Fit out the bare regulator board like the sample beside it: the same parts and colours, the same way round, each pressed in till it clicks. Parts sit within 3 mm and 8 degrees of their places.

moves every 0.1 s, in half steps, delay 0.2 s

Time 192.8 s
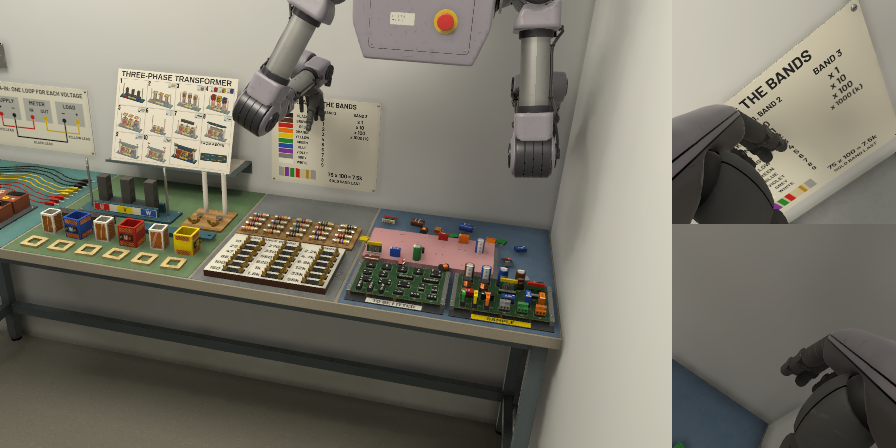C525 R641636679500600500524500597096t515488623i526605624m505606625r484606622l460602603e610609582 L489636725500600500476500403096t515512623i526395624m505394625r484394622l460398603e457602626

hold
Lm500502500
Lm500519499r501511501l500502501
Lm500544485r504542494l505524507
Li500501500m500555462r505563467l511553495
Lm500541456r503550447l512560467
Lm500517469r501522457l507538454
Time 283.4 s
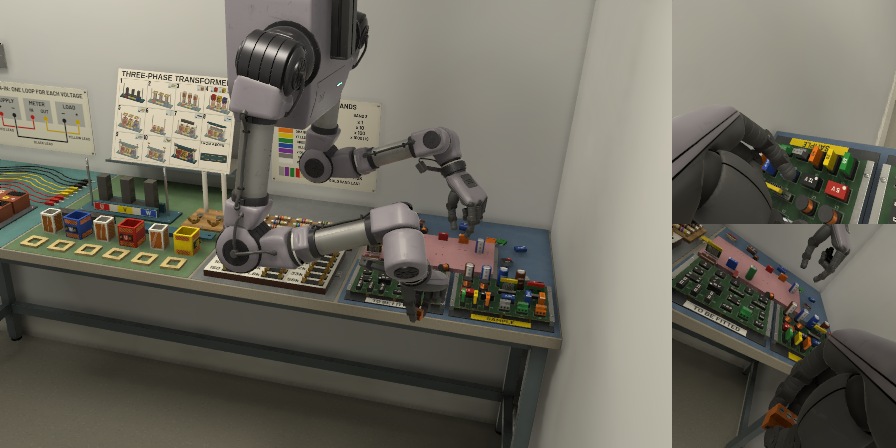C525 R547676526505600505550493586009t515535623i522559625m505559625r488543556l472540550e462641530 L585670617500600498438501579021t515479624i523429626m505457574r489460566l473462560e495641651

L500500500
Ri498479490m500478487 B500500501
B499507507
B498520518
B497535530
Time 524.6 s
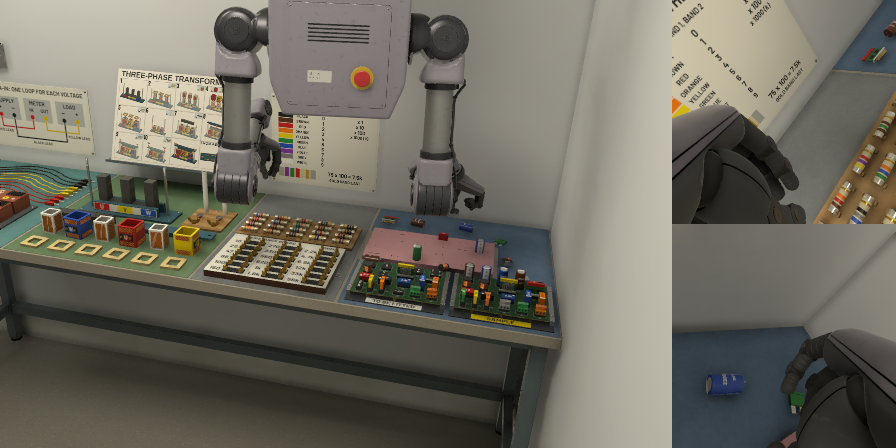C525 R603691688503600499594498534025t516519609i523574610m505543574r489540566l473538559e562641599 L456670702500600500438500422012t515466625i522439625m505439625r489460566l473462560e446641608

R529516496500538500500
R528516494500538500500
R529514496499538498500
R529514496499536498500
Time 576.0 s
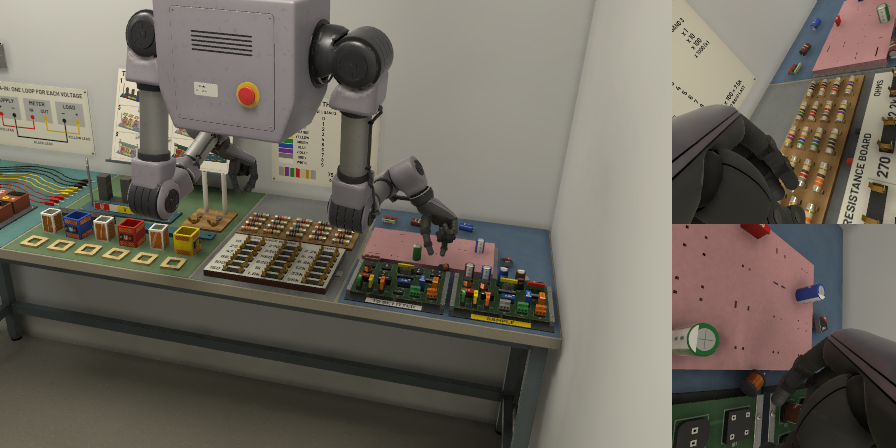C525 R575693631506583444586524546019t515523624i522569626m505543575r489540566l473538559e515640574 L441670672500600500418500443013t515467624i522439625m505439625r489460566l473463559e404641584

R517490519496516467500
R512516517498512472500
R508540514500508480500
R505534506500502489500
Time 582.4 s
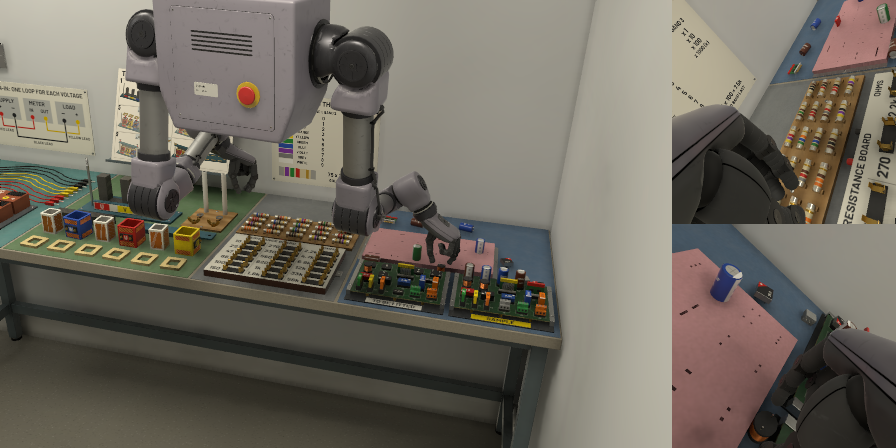C525 R579703636496600497598504481018t515523624i522569626m505543574r489540566l473538559e517641572 L442670672500600500418500443013t515467624i522439625m505439625r489460566l473463559e404641584

hold
hold
Rt500501500i500499500
Rt500504500i499495500
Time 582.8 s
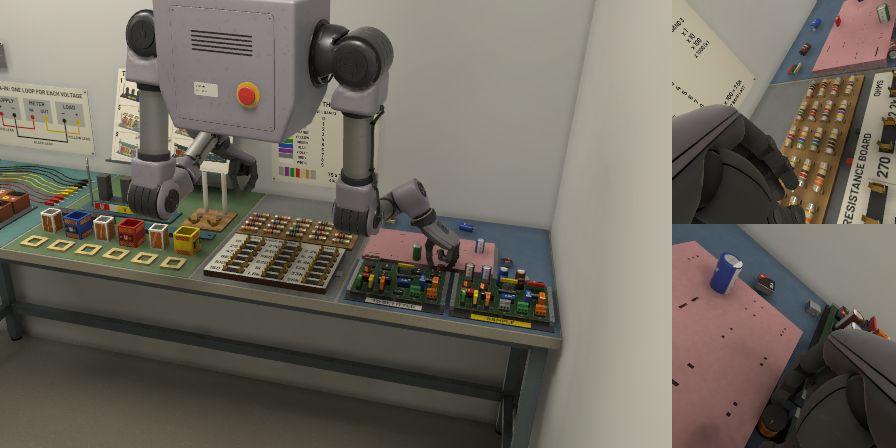C525 R579707636496600499598504480018t515523624i522569626m505543574r489540566l473538559e517641571 L441670672500600500418500443013t515467624i522439625m505439625r489460566l473463559e404641584

Rt500504500
Rt500504500i499495500
Rt500504500i499495500
Ri499495500
Rt500504500i499495500
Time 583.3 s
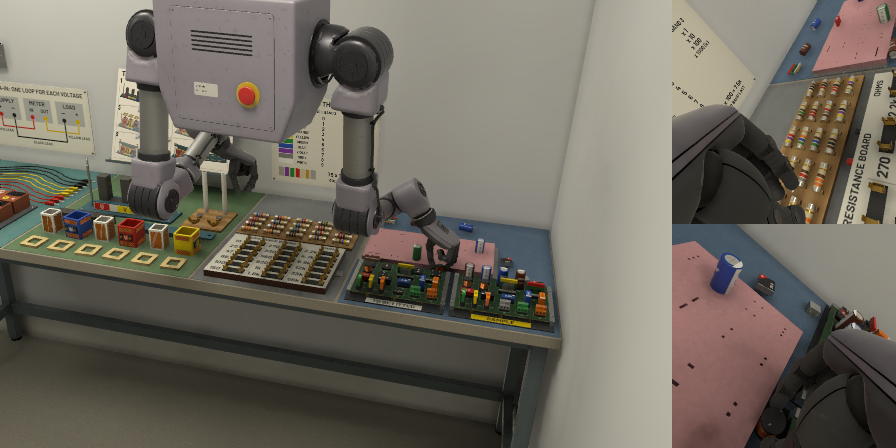C525 R579707636496600499598504480011t515528624i522564626m505543574r489540566l473538559e517641571 L441670672500600500418500443013t515467624i522439625m505439625r489460566l473463559e404641584

Rt501503499i500496498
Rt501508498i499492497m500500498r500500498l500500498
Rt502512496i499488495m500500497r500500497
Rm500500497l500500497
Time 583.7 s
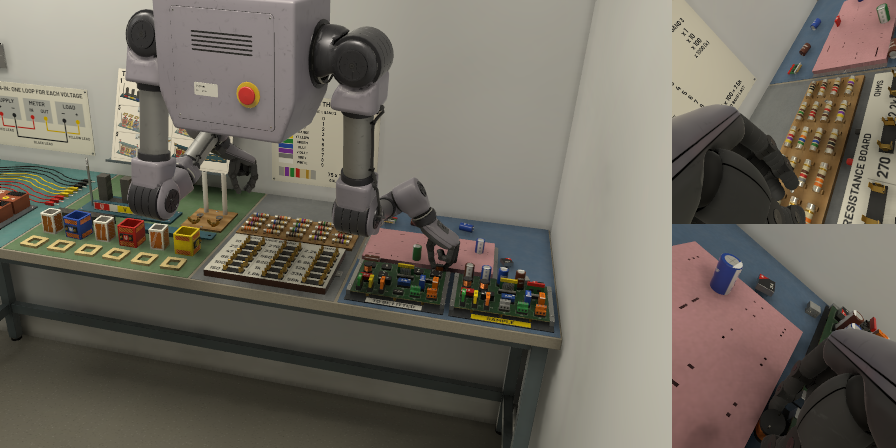C525 R579707636496600499598504480009t515529624i522561626m505543574r489540566l473538559e517641571 L442670672500600500418500443013t515467624i522439625m505439625r489460566l473463559e404641584

Rt502512497i499488496m500500497r500500497
Rm500500497r500500497l500500498
Rm500500497l500500498
Rm500500497r500500497l500500498
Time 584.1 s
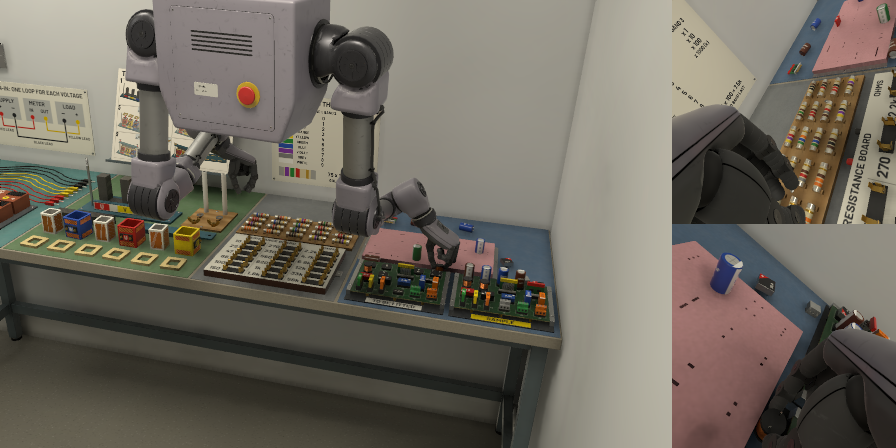C525 R579707636496600499598504480007t514530624i522561625m505543570r489540562l473538556e517641571 L441670672500600500418500443013t515467624i522439625m505439625r489460566l473463559e404641584

R500496500 L503498501499500498500t500502500i500498500m500498500
R501480502m500500497r500501497l500501498 L515488504498502490500t500506500i500495500m500494500
R501458502 L528476509498506481500t500509500i501492500m500491500
R495436504504500505500m500500497r500501498l500501498 L534472513498508477500t500508500i501492500m500492500
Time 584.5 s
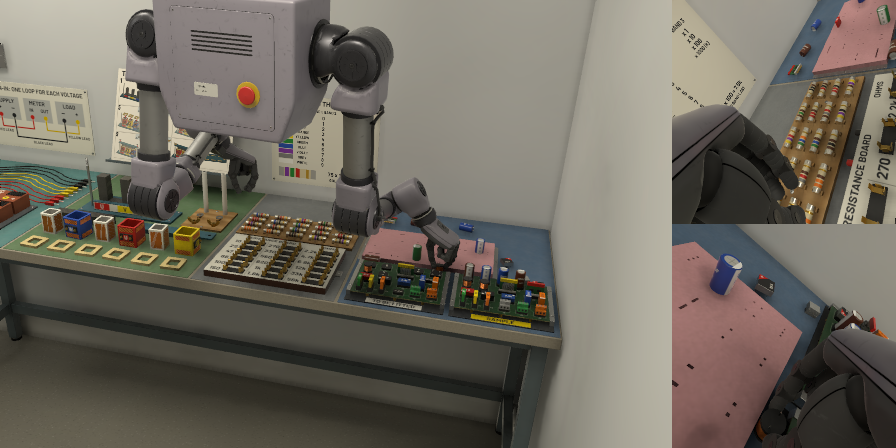C525 R579706636496600499598504480007t514530624i522561625m505543567r489540559l473538554e517641571 L442670672501600500418501443015t515468624i522438625m505438625r489460566l473463559e404641584

R486426508507500510500 L536472512496508476500
R475438518513500520500 L536474512496506476500
R468462525519498527500m500501499r500502499l500501499 L534474513497506475500t500501500
R462470528522498530500 L536476512497508475500
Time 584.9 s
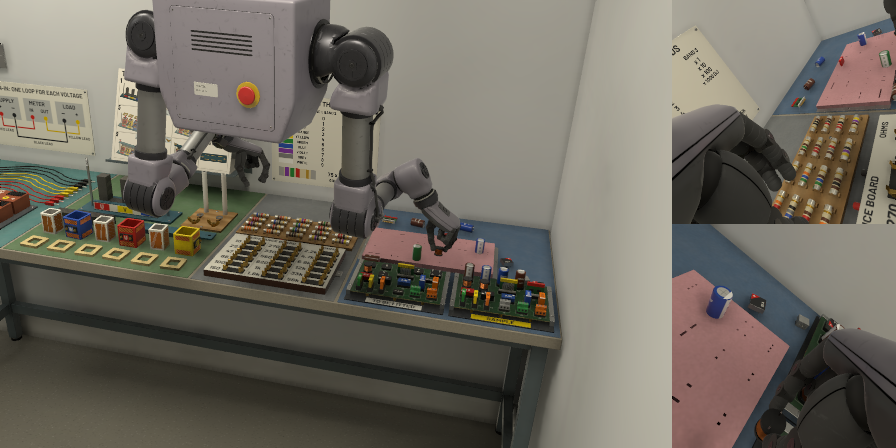C525 R577694637492600502598508480007t514530624i522561625m505544564r488541557l473539552e516641569 L449664674515599497416512447032t515476624i523430625m505430625r489460566l473463559e400642590

R460474529523498531500 L536476512496508476500
R461472531523498531500 L536476512496506476500
R462472528523498531500 L536480512496506476500
R461474526523498531500 L536482512497506475500
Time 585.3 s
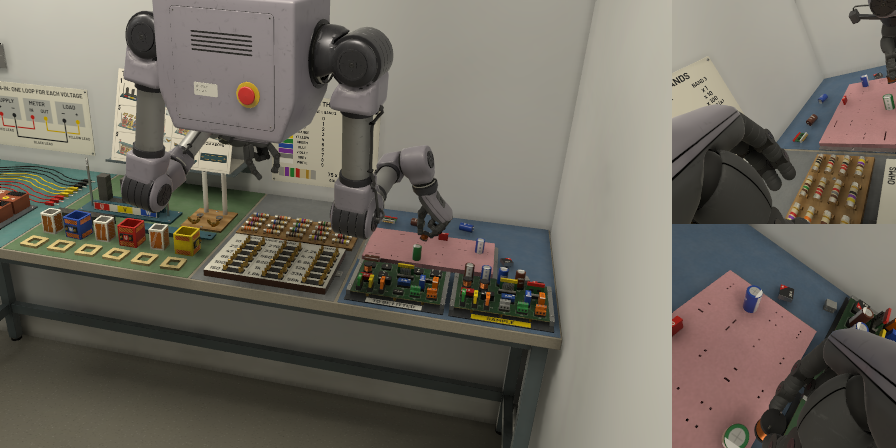C525 R568686644469593519593534485008t514530624i522561625m505544563r488543556l472540551e516641569 L459658677534594493417527452033t515477624i523429625m505429625r489460566l473463559e398641596

R462476528522498530500 L536482512497506475500
R462474528523500531500 L536484512497508475500
R460474529523500531500 L534486513496508476500
R462476528523498531500 L536488512496506476500
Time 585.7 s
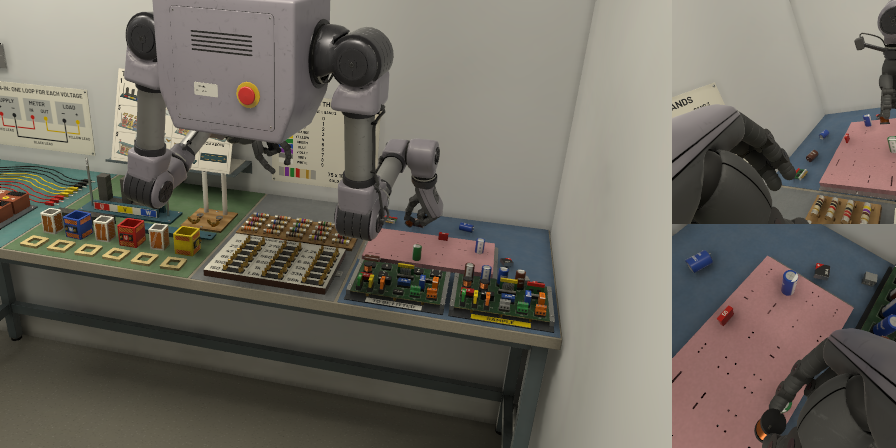C525 R558680651450580534583555494008t514530624i522561625m505544563r488543556l472540551e518642567 L467654679550586488421540455033t515477624i523429625m505429625r489460566l473463559e397641601

R460476529523498531500 L536490512496506476500
R462476528522498530500 L536492512497506475500
R461478531523498531500 L536494512498506477500
R461478531523498531500 L537496514496506477500
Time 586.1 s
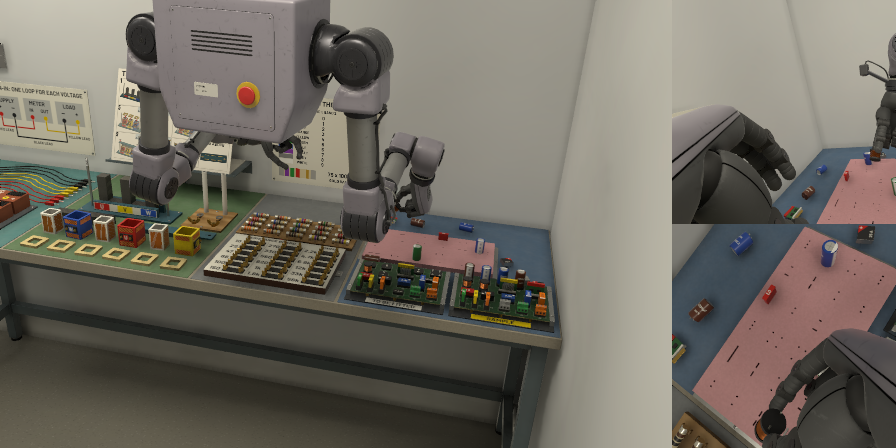C525 R549673658433560545569572506008t514530624i522561625m505544563r488543556l472540551e522642565 L476651682564575483427553457033t515477624i523429625m505429625r489460566l473463559e399641606

R461476531523500531500 L539498513496508476500
R458476530523500531500 L536498512497508475500
R458478530523498531500 L536500512497506475500
R459480531525498531500 L538504511496506476500
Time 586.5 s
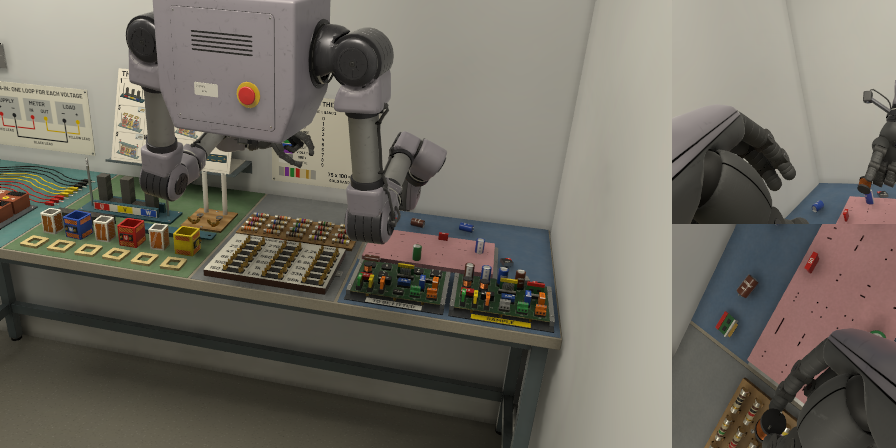C525 R540667665422535552551584520008t514530624i522561625m505544563r488543556l472540551e524642563 L484650684575562477435564460033t515477624i523429625m505429625r489460566l473463559e404641611

R459478531524500529500 L539504513496508477500
R457478532523500531500 L537504514496508477500
R457480532523498531500 L537506514496506476500
R459478531522498530500 L538508511496506477500
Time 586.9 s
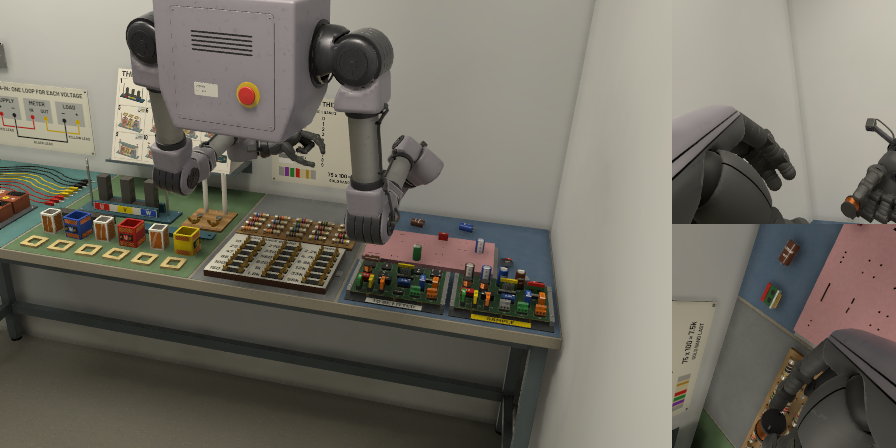C525 R530661672417507555531588536008t514530624i522561625m505544563r488543556l472540551e524642562 L493650686583547471445574461033t515477624i523429625m505429625r489460566l473463559e409639617

R457478532522500530500 L538508511496506477500
R457478532522500530500 L537508514496508477500
R459480531521498528500t504512497 L534508513497506479500
R476488520513498518500 L521504508499504487500
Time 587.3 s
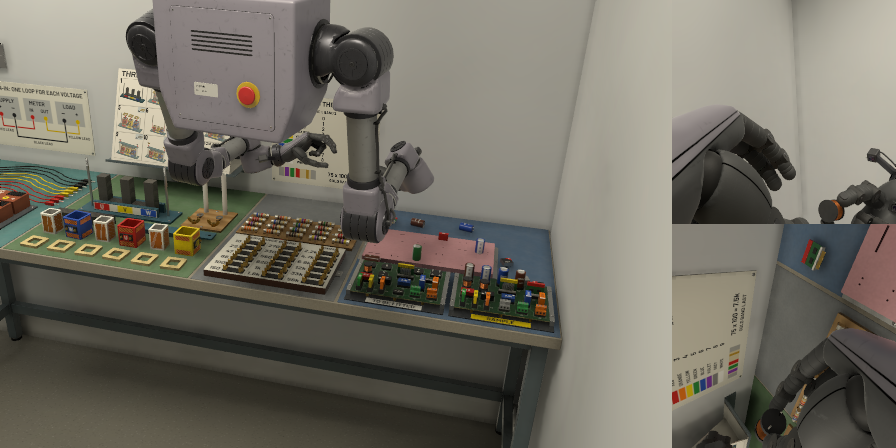C525 R521655679418479553511585551007t514530624i522561625m505544563r488543556l472540551e522642564 L501651689589530466457581461033t515477624i523429625m505429625r489460566l473463559e417636626

R494496505505500506500 L507502501
L501502497500500500500
hold
hold
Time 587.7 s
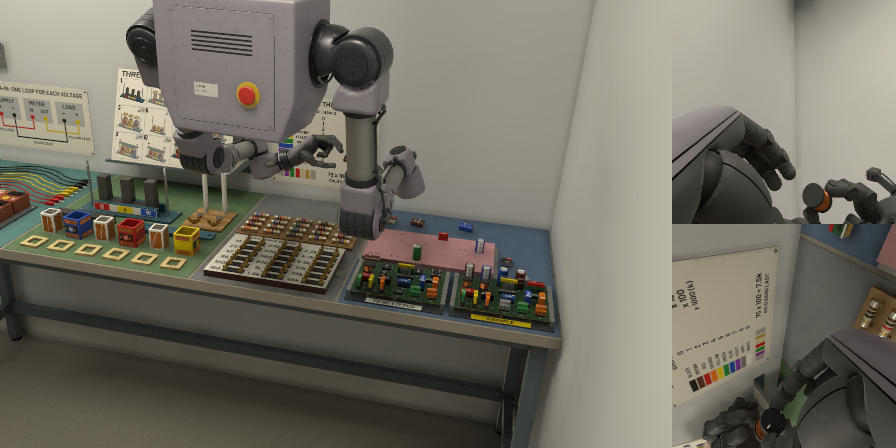C525 R517652682420466550501581558008t515530624i522561625m505544563r488543556l472540551e520641567 L505651690590523463463584461033t515477624i523429625m505429625r489460566l473463559e422633633

hold
hold
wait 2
L518494486496500500500
L534488474492502501500
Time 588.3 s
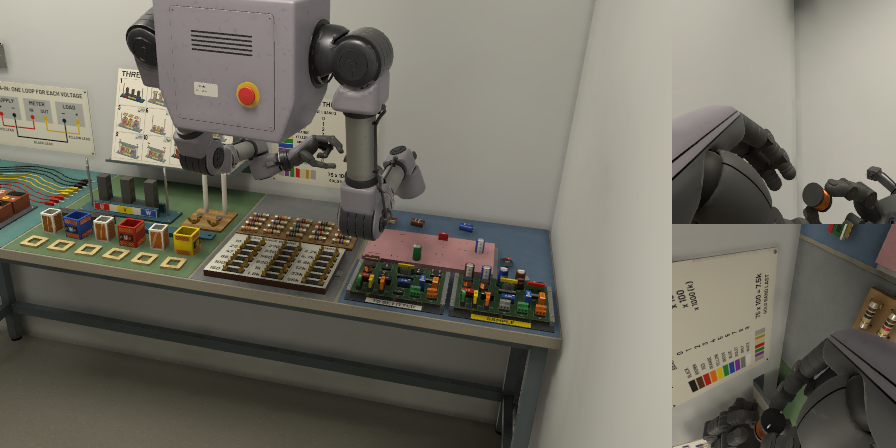C525 R517652682420466550502582558008t515530624i522561625m505544563r488543556l472540551e520641567 L505651690590523463463584461033t515477624i523429625m505429625r489460566l473463559e422633633

L539492474492502501500
R500500500t501512497 L528498485
L515500493
hold
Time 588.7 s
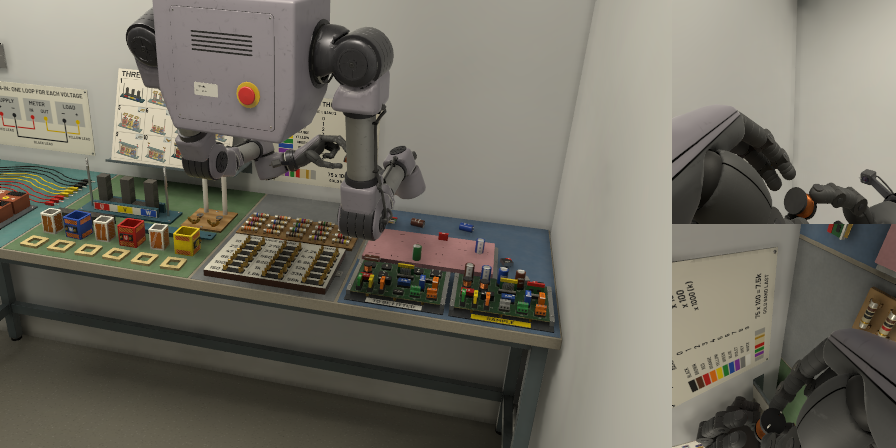C525 R517652682420466550502582558008t515530624i522561625m505544563r488543556l472540551e520641567 L511650686590522462462582458033t515477624i523429625m505429625r489460566l473463559e425634629

hold
Lt500498500m500502500
Lt500495500i500504500m500505500
Lm500505500
Lt500495500m500505500
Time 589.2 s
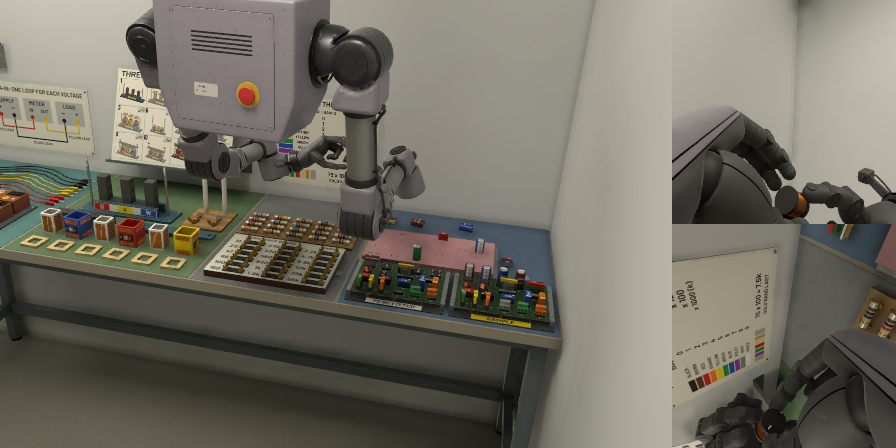C525 R517652682420466550502582558007t514530624i522561625m505544563r488543556l472540551e520641567 L513650685590522462462582458033t515477624i523429625m505430625r489460566l473463559e427634628

Lt500496500i500504500m500505500
Lt500496500m500505500
Lt500501500i500504500m500505500
L500500500i500504500m500505500
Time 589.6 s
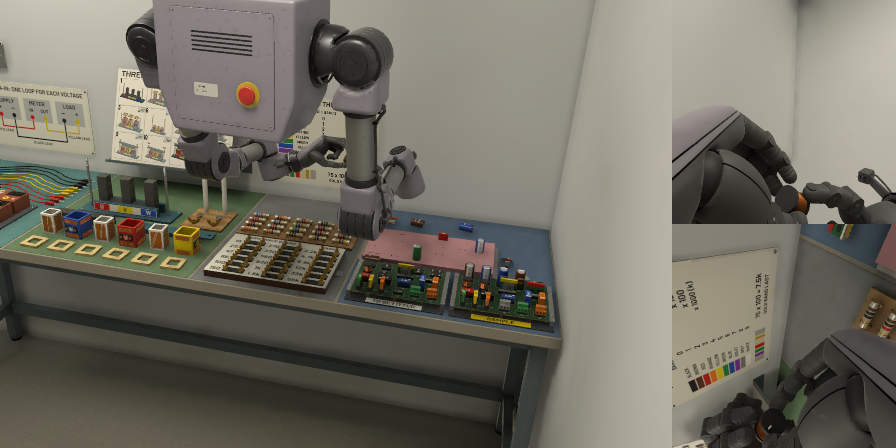C525 R517652682420466550502582558007t514530624i522561625m505544563r488543556l472540551e520641567 L513650685590522462462582458022t515471624i522433625m505436625r489460566l473463559e427634628

Lm500501500
Li500504501
Li500504501
Rt504512497 Li500503500
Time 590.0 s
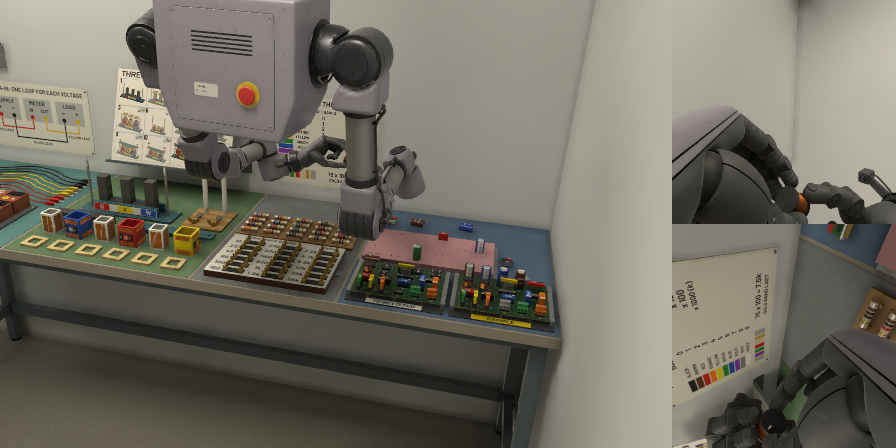C525 R517652682420466550502582558007t514530624i522561625m505544563r488543556l472540551e520641567 L512650685590522462462582458019t515473625i522438625m505440626r489460566l473463559e427634628

Lt501483496i499507497m500508497r500500499l500500499
Lt503472490i499512494m500513494r500500497l500500497
Lt504468487i499515493m500515492
Lr500500497
